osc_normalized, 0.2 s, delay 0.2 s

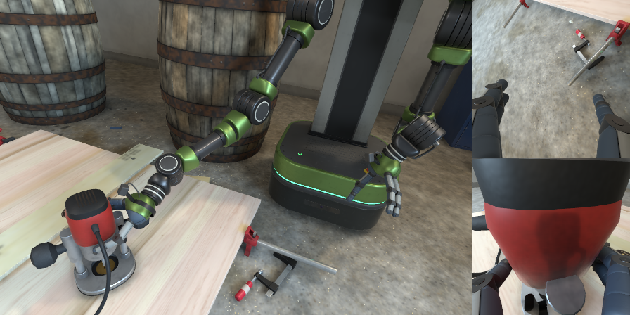R 778 -545 244, 66 -64 -39, -66 -74 9, 96, tips 0 -57 145, 12 55 146, -12 57 147. L 417 101 305, 63 -13 -76, -67 -58 -46, 126, tips 0 75 145, 12 -74 147, -12 -74 147. Camera 1089 -92 773, -81 -27 -53, -36 93 8

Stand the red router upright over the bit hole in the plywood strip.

[0.000, 0.000, 0.000, 0.000, 0.000, 0.000, -0.33, 0.000, 0.018, 0.000, 0.000, 0.016, 0.000, 0.000, -0.018, 0.000, 0.000, 0.000, 0.000, 0.000, 0.000, 0.000, -1.00, 0.000, 0.000, 0.000, 0.000, 0.000, 0.000, 0.000, 0.000, 0.000]
